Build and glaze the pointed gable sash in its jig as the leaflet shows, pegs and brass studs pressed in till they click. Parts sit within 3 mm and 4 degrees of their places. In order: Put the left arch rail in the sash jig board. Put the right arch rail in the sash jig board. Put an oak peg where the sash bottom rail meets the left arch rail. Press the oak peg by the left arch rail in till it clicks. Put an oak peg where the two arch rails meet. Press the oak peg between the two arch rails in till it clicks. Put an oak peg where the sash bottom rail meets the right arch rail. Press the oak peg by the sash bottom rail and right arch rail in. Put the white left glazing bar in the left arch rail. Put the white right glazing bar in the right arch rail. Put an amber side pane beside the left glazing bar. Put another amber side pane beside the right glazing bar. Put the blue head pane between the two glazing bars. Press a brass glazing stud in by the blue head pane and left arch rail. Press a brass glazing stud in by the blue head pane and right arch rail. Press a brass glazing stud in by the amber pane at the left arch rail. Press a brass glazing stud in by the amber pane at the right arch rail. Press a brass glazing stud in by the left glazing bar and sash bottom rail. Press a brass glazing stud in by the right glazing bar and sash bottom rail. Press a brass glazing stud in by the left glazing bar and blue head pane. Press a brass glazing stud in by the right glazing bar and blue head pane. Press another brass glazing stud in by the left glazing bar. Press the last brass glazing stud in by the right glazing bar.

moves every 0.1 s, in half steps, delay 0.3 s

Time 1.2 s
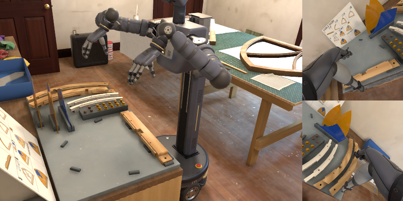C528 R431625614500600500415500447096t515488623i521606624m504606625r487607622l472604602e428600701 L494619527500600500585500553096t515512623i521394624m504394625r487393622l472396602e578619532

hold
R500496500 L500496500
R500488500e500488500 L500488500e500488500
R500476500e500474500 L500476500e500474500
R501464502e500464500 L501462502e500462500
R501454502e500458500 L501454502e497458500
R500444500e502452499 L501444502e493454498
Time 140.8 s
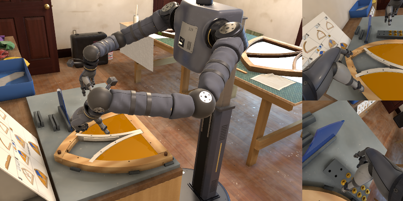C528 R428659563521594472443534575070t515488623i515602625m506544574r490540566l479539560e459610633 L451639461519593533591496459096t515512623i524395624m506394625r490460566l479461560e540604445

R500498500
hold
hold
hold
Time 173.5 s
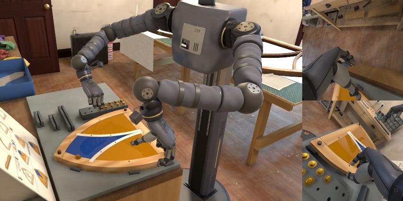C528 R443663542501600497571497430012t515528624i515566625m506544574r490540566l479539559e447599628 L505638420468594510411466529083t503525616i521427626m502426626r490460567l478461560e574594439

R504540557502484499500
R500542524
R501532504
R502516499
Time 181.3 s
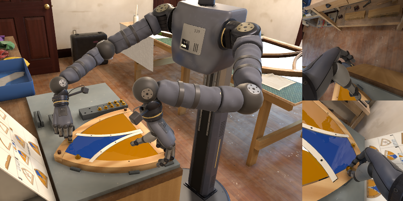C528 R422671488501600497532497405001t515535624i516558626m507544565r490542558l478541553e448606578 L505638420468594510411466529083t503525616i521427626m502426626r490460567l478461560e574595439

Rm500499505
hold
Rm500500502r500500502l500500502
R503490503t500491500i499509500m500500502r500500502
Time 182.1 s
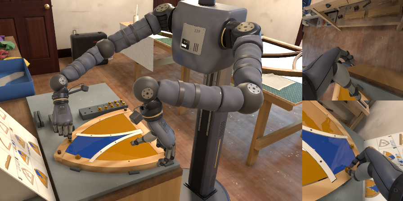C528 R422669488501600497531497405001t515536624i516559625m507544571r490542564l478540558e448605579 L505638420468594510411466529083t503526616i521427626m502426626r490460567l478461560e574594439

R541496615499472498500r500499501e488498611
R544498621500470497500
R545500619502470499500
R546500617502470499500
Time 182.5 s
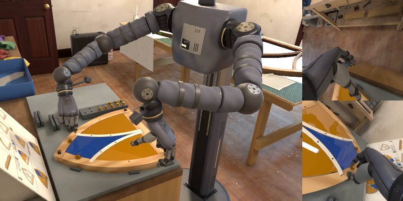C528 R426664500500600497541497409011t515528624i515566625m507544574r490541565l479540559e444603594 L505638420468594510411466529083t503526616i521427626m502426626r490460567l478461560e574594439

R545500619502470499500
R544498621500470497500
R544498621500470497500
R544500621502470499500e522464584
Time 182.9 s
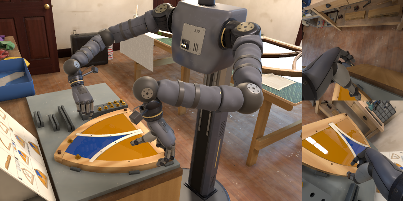C528 R436664525501600497560497420012t515528624i515566625m507544574r490540566l478539560e444602617 L505638420468594510411466529083t503526616i521427626m502426626r490460567l478461560e574594439

R545500619502470499500e524456580
R539510603502474499500e525464566
R530528580502480499500e521482543
R518540551500486497500e511496519
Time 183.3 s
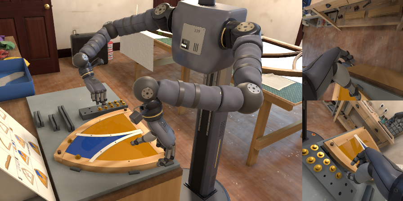C528 R445663551502600497576497435012t515528624i515566625m507544574r490540566l478539560e449596637 L505638420468594510411466529083t503526616i521427626m502426626r490460567l478461560e574594439

R508542522
R501532504
hold
R500504500
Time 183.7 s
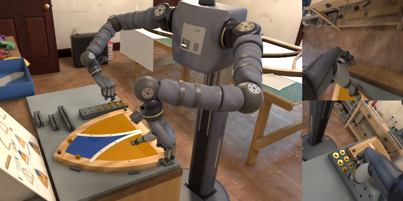C528 R452668569503600498585497447012t515528624i515566625m507544574r490540566l478539560e453591647 L505638420467594510411466529083t503526616i521427626m502426626r490460567l478461560e574594439

hold
hold
Rt500504500i500496500
hold
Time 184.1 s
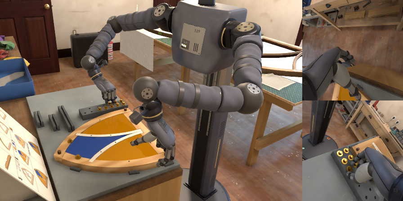C528 R452672569503600498585496448012t515528624i515566625m507544574r490540566l478539560e453592646 L505638420468594510411466529083t503526616i521427626m502426626r490460567l478461560e574594439

Ri500496500
R502502499t500504500i500496500
Rt500505500i500496500
Ri500496500
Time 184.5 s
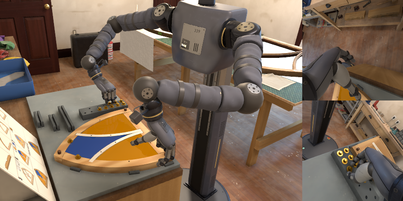C528 R452672569503600498585496447010t515529624i515563625m507544574r490540566l478539560e453592646 L505638420468594510411466529083t503526616i521427626m502426626r490460567l478461560e574594439

Rt500506500i500497500
Rt501505499i501497499
Rt501510497i501493498m500500498r500500498l501501498
Rt501513495i502489496m500500497r500500497l501500497
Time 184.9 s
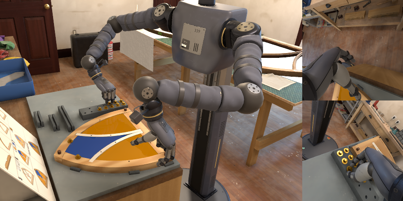C528 R452672569503600498585497447007t515530625i516560625m507544574r490540566l478539560e453592646 L505638420468594510411466529083t503526616i521427626m502426626r490460567l478461560e574594439

hold
R500502500500500500500t501511497m500500497r500500497l501500497
Rm500500497r500500497
Rm500500497l501501498
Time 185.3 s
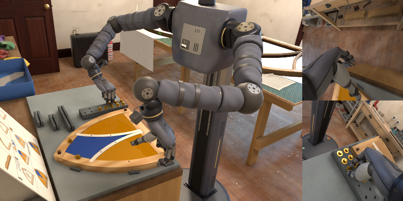C528 R452672569503600498585497447001t515534624i516557625m507544572r490540564l479539558e453592646 L505638420468594510411466529083t503526616i521427626m502426626r490460567l478461560e574594439

Rm500500497r500500497l500500498
hold
R500498500i502490496m500500497r500501497l500500498
R500496500
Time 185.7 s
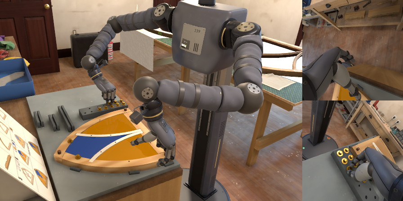C528 R452672569503600498585497447001t515534624i516557625m507544568r490540561l479540555e453592646 L505638420468594510411466529083t503526616i521427626m502426626r490460567l478461560e574594439

R500490500m500500497r500501498l500501498
R500484500
R500480500
R500476500i501490497m500501498r499501499l500501499
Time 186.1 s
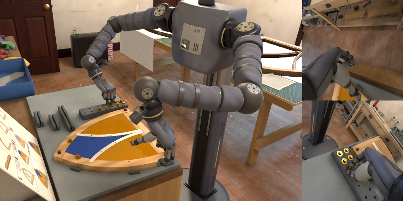C528 R452672569503600498585497447001t515534624i517556625m507544565r490541558l479540553e453592646 L505638420468594510411466529083t503526616i521427626m502426626r490460567l478461560e574594439

R502470496
R502462493
R509466468500504500500r500502499
R522480431500508500500
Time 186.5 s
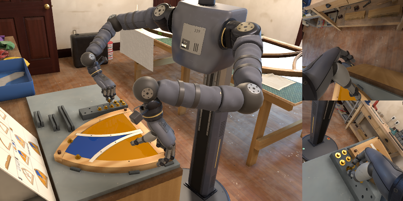C528 R452667569503600498585497447001t515534624i517557625m507545563r490541557l478541551e453590647 L505638420468594510411466529083t503526616i521427626m502426626r490460567l478461560e574594439

R531494396500512500500
R536498376500514500500e472544419
R538498367500514500500e471544406
R539498365500516500500e477544398
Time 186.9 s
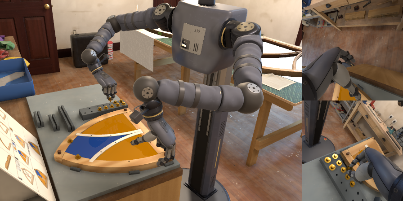C528 R455661559503600498583497444001t515534624i517556625m507545562r490543556l478541551e452591645 L505638420468594510411466529083t503526616i521427626m502426626r490460567l478461560e574594439

R541500367500516500500e485540394
R542500368498516501500e491532392
R541500367498516501500e497528386
R541500367497516500500e505524384
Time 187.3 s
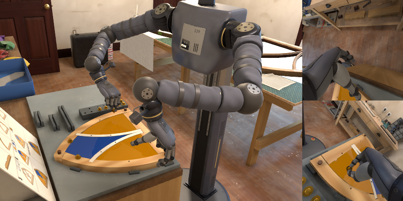C528 R463661531503600499576497435001t515534624i517556625m507545562r490543556l478541551e446601625 L505638420468594510411466529083t503526616i521427626m502426626r490460567l478461560e574595439

R539500365497516500500
R539500368498516501500
R539500368498516501500
R539500368498516501500
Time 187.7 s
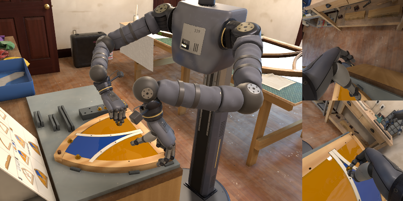C528 R471661506503600498569497428001t515534624i517556625m507545562r490543556l478541551e445607600 L505638420468594510411466529083t503526616i521427626m502426626r490460567l478461560e574594439

R537504375498514501500
R532510390498512501500t502510497i501490496e550494399
R521522421498510501500
R508532461
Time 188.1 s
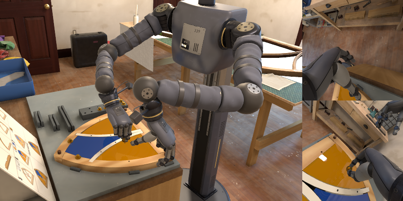C528 R479661477503600498561497421001t515534624i517556625m507545562r490543556l478541551e452610574 L505638420468594510411466529083t503526616i521427626m502426626r490460567l478461560e574594439

R501532492
R497518503
hold
hold
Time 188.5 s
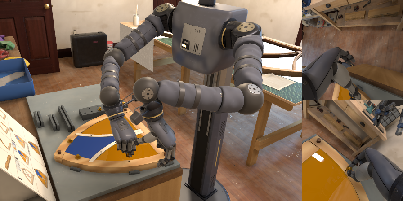C528 R484666459502600498555497417001t515534624i516556625m507545562r490543556l478541551e461610558 L505638420468594510411466529083t503526616i521427626m502426626r490460567l478461560e574594439

hold
R502502499
R503504500
R503508500
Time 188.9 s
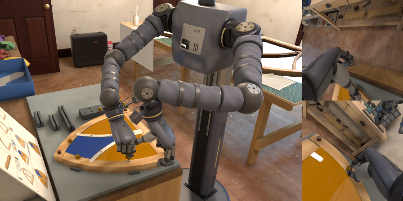C528 R484668460502600497555496417001t515534624i516556625m507545562r490543556l478541551e462611558 L505638420468594510411466529083t503526616i521427626m502426626r490460567l478461560e574594439

R503510500
R501512502
R500512500
hold
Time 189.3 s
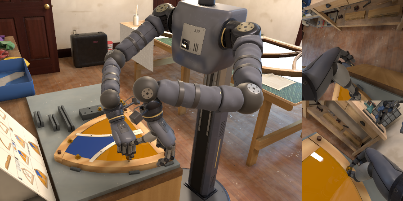C528 R484669459502600497555497417001t515534624i516556625m507545562r490543556l478541551e462611558 L505638420468594510411466529084t503526616i521427626m502426626r490460567l478461560e574594439

hold
hold
hold
R500506500
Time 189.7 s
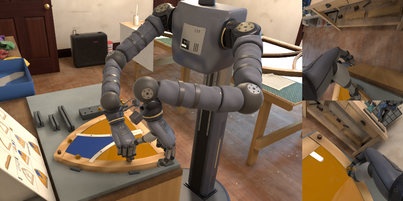C528 R484671459502600497555496417002t515534624i516556625m507545562r490543556l478541551e463612557 L505638420468594510411466529084t503526616i521427626m502426626r490460567l478461560e574594439

R500512500t502508498i501492497
R501518502t502507498i501493497
R501524502t501506499i501494498m500500501
R500530503r500500501
R500534503t500507498i501496499m500500502l500500501
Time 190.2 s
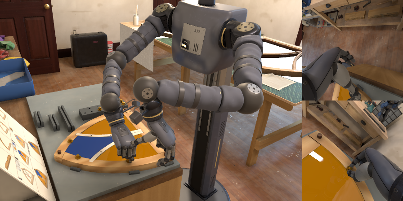C528 R484672459502600497555496417002t515534624i516556625m507545562r490543556l478541551e464613557 L505638420468594510411466529084t503526616i521427626m502426626r490460567l478461560e574594439

R500536503r500499501
R500534503503500500500t500506499m500499502r500499501
R500522503r500499501l501500501
R500510503t500506499i500496499
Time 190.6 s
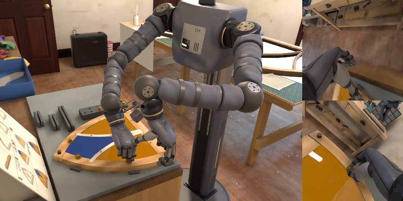C528 R484672459502600496555496417002t515534624i516556625m507545564r490543557l478541551e464613557 L505637421467594510411466529084t503526616i521427626m502426626r490460567l478461560e574594439

R500500503r500500501
R501492502
R501486502t501505499
R500480500
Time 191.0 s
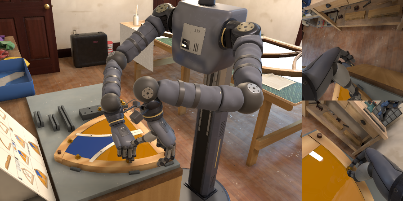C528 R484672459502600497555497417001t515534624i516557625m507544565r490542558l478541552e464613557 L505638420468594510411466529084t503526616i521427626m502426626r490460567l478461560e574595439

R500484500
Rt500504499m499500501l500499501
Ri500499500
Rt499497501i499505502m499499509r500498508l500498507
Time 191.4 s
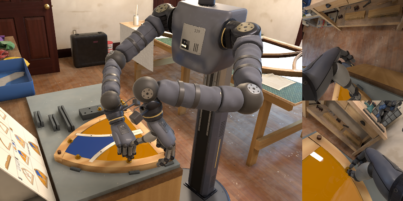C528 R484669459502600497555497417000t516537624i517553624m507544565r490542558l479541553e463612558 L505638420468594510411466529084t503526616i521427626m502426626r490460567l478461560e574594439

Rt500501500i500501500m500499507r500498507l501499505
Rt499498501i499504501m500500504r500499503l500499503
R500490506t500490500i499510500m500500502r500500502l500500502
R498474510t500490501m500501502e482486510
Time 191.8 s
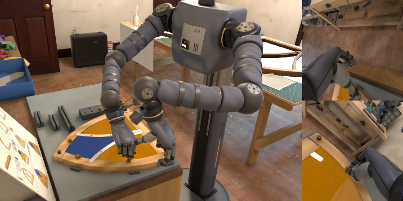C528 R484669459502600497555497417000t515538624i516555625m506543570r490541562l478539556e463612558 L505638420468594510411466529084t503526616i521427626m502426626r490460567l478461560e574594439

R492470533500496500500m500500502e468486530
R484480570500492500500e457496564
R476490600500490500500e451504593
R473496619500488500500t500499500e453502607
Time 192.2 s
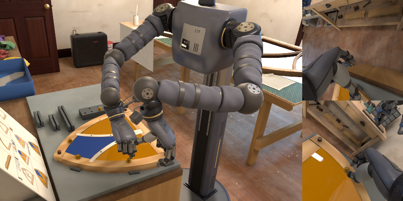C528 R484666461502600497555497417009t515530624i515563625m506544574r490540566l478539559e461611559 L505638420468594510411466529084t503526616i521427626m502426626r490460567l478461560e574594439

R473500627502486499500e458498613
R471500628502484499500
R471500626502484499500
R471500626502486499500
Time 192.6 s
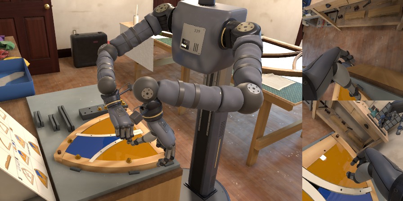C528 R479664483501600497562497421011t515528625i515565625m506544574r490540566l478539560e451610576 L505638420468594510411466529084t503526616i521427626m502426626r490460567l478461560e574594439

R473500627502486499500
R470500627502486499500
R470500627502484499500
R471500626502484499500
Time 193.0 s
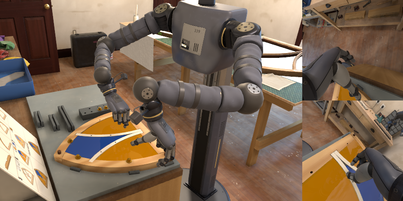C528 R473664510501600497570497428011t515528625i515565625m506544574r490540566l478539560e446609601 L505638420468594510411466529084t503526616i521427626m502426626r490460567l478461560e574594439

R471500626502486499500e514454602
R471500626502486499500e519448598
R470500627502486499500e525446592
R471500626502486499500
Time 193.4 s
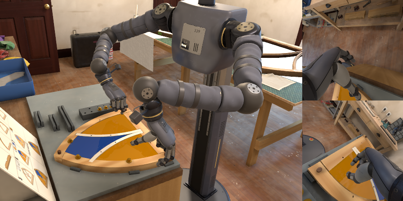C528 R468664533502600497576497435011t515528625i515565625m506544574r490540566l478539560e447603625 L505638420468594510411466529084t503526616i521427626m502426626r490460567l478461560e574594439

R475510612500488500500
R481526585500490500500
R488538553502492499500
R494542524
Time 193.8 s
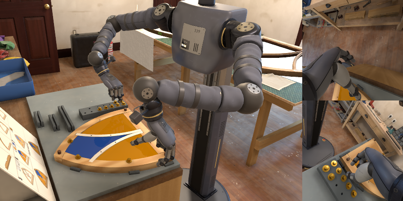C528 R461664563503600498583497444011t515528625i515565625m506544574r490540566l478539560e452591645 L505638420468594510411466529084t503526616i521427626m502426626r490460567l478461560e574594439

R498534504
hold
hold
R500502500
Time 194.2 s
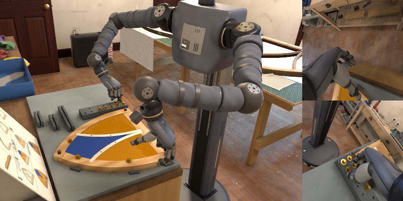C528 R459671573503600498585496448011t515528625i515565625m506544574r490540566l478539560e455588651 L505638420468594510411466529084t503526616i521427626m502426626r490460567l478461560e574594439

hold
Rt500506500i500497501
hold
Ri500496500
Rt500507500i501494500
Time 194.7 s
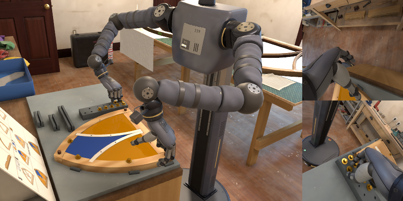C528 R459672573503600498585497448011t515528624i515565625m506544574r490540566l478539560e455589650 L505638420467594510411466529084t503526616i521427626m502426626r490460567l478461560e574594439

R502504499t500505499i500494499l501500499
Rt500510497i501491497m500500497r500500498l501500498
Rt501515495i502487495r500500497l501500497
Rt500503499i500499500m500500501r500500501l500500501
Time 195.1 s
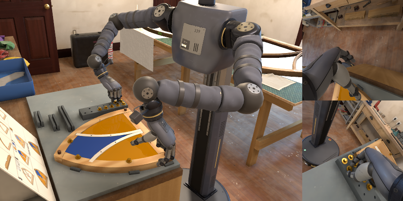C528 R459672573503600498585497448007t515531625i516562626m506543574r490540566l478539560e455589650 L505638420468594510411466529084t503526616i521427626m502426626r490460567l478461560e574594439

Rt500506498i500496499m500500501r500500501l500500501
Rt501510497i502491497m500500498r500501498l500501499
Rt501512497i502488496r500500497l501500497
Rm500500497r500500497l501500497
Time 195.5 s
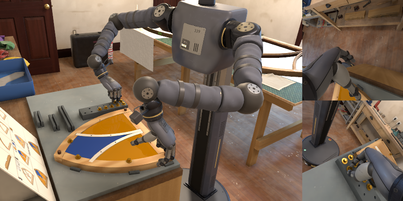C528 R459672573503600498585497448001t515534624i516557625m506543572r490540564l479539558e455589650 L505638420468594510411466529084t503526616i521427626m502426626r490460567l478461560e574594439

Rm500500497r500500497l501500498
Rm500500497l500500498
Rm500500497r500500497l500500498
hold
